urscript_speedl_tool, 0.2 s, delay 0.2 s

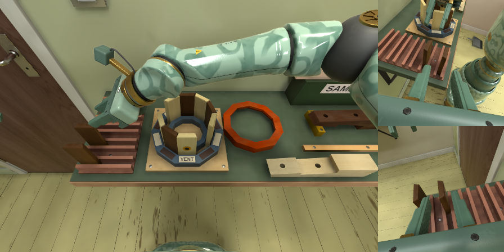R -211 314 259, -83 56 -1, -1 0 100, 34. L -391 274 201, 83 55 11, 13 0 -99, 34. Base. Head 0 54. Camera 472, 0 81 59, 100 0 0

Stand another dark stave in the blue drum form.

speedl(in_tool([0.024, 0.001, 0.050, -0.01, -0.02, 0.01]), a=5) # right
rq_move(176) # right
speedl(in_tool([0.000, 0.000, 0.000, 0.00, 0.00, 0.00]), a=5) # left
rq_move(176) # left
set_base([0.000, 0.000, 0.00])
set_head([0.00, 0.00])
